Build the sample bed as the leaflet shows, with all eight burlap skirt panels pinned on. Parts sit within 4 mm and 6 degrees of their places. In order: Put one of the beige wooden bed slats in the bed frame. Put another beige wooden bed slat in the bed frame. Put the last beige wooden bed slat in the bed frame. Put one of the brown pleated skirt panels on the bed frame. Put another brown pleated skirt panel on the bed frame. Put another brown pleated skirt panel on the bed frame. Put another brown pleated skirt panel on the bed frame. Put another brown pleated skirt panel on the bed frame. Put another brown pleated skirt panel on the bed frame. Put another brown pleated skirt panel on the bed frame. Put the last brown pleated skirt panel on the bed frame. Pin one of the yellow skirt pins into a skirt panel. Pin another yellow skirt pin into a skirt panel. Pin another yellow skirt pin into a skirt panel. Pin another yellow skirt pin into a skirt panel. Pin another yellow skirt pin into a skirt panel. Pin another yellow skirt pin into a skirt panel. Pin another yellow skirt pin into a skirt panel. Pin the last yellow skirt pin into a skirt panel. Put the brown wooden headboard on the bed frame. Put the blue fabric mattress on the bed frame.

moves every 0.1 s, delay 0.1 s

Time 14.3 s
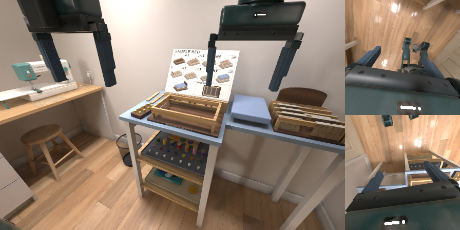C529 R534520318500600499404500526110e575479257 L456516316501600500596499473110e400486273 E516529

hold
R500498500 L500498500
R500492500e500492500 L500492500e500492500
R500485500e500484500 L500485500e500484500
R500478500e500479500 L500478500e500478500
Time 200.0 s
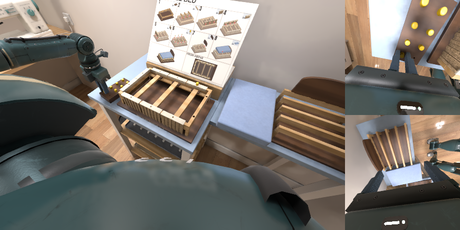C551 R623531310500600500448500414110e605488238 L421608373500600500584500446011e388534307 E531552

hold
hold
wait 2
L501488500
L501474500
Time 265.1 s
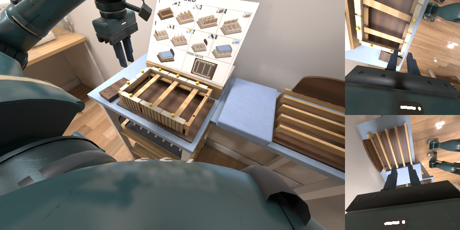C552 R623530310500600500448500414030e605487238 L465559351499600501449500414024e402536324 E531552

L515500476499535500500
L516502475499534499500
L517506473500530499500e506498505
L515512477500520500500e502496503
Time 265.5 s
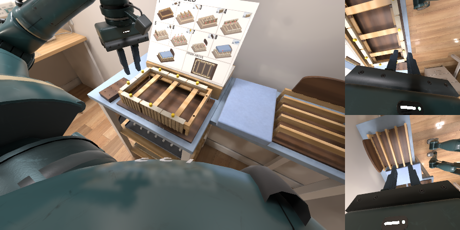C552 R623530310500600500448500414030e605487238 L471559341500600500413500450024e404537326 E531552

L510516484500509500500e500498500
L505511492
L501505498
hold
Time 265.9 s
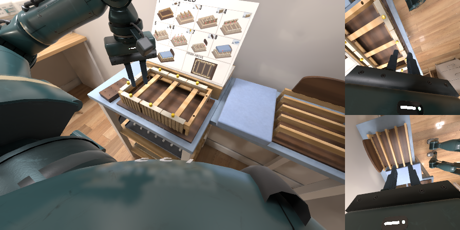C551 R623530310500600500448500414030e605487238 L475564333500600501405500467024e405536326 E531552

L500500500
hold
R500502499500500501500
R499508496499501502500
R497516493497502504500e511510495
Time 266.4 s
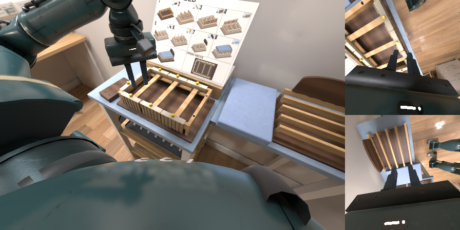C552 R623530310500600500448500414030e605487238 L476565333500600500406500467024e405536326 E531552

R495524488496502507500e518517492
R493530483496503509500e523523487
R492532478496504509500e526527483 L500500500
R491532474495506509500e527532479
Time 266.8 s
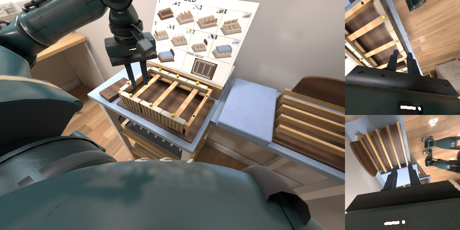C552 R621539305491599495446491416030e612494234 L476565333500600500406500467024e405536326 E531552

R492531470496507508500e527535474
R493528466497508507500e525537468
R495524462498509505500e522538463
R498520459499511502500e518539459
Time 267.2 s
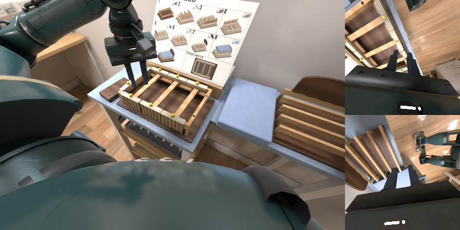C552 R617552293479597491440480423030e623508223 L476565333500600500406500467024e405536326 E531552

R502516457500513500500e513538456
R504513455500515497500e507533453
R506509454500516495500e502528453
R507506456501517493500e497521453
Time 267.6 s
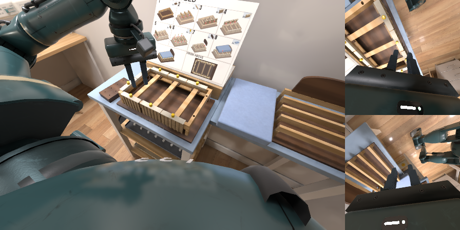C551 R618560275478597495426480435030e628523204 L475565333500600500406500467024e405536326 E531552

R508504458501517491500e494517456
R507502462501516490500e492513461
R506500466500514491500e492509468
R505500471500512492500
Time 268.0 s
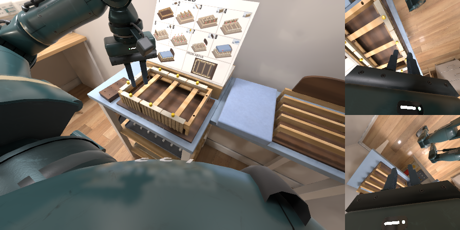C551 R621561257490600501411492455030e626531186 L476564333500600500406500467024e405536326 E531552

R504500478500509493500
R502499486500506495500
R501499493499503498500
hold
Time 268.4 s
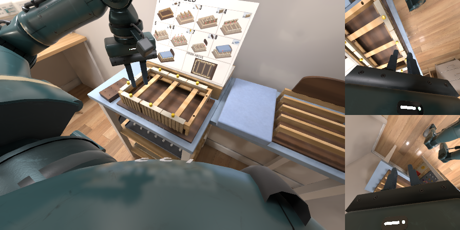C551 R622561247501600502405501468030e623532176 L476565333500600500406500467024e405536326 E531552

hold
hold
hold
B501498504
B502494511
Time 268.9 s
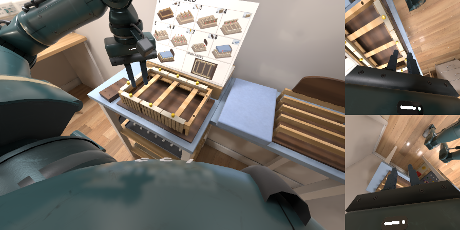C551 R623561246501600502405502469030e623532176 L476565333500600500406500467024e405536326 E531552

B503488521
B505483530
B506478538
B508474545
